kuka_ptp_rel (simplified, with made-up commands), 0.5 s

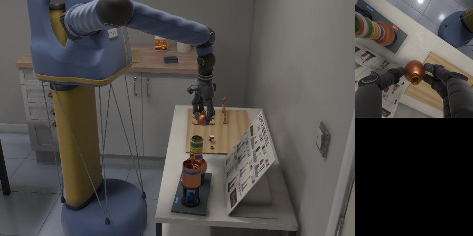R joints 116 45 -125 113 -68 10 22, 706 -296 235, 0 1 -100, -67 74 1, 44, tips 0 -33 176, 15 33 178, -15 34 178. Torso joints 780. Base. Camera 1086 -1845 994, -28 86 -43, 95 32 2

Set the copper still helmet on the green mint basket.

PTP_REL {A1 4.91, A2 7.60, A3 -2.66, A4 -4.56, A5 -4.29, A6 2.71, A7 -9.95}
GRIP(29.5)
